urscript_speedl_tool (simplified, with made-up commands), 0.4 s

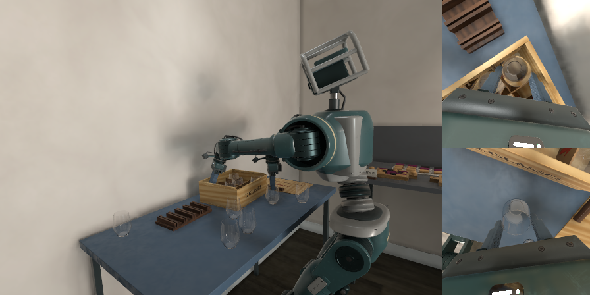R 244 390 1204, 0 100 0, 10 0 99, 58. L -65 382 1264, -34 94 -5, -15 0 99, 57. Base. Camera 1281, -1 15 99, 100 4 0

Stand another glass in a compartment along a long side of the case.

right: speedl(in_tool([0.000, 0.000, 0.000, 0.00, 0.00, 0.00]), a=5)
right: rq_move(136)
left: speedl(in_tool([-0.003, 0.000, 0.011, 0.00, 0.00, 0.00]), a=5)
left: rq_move(136)
set_base([0.000, 0.000, 0.000])
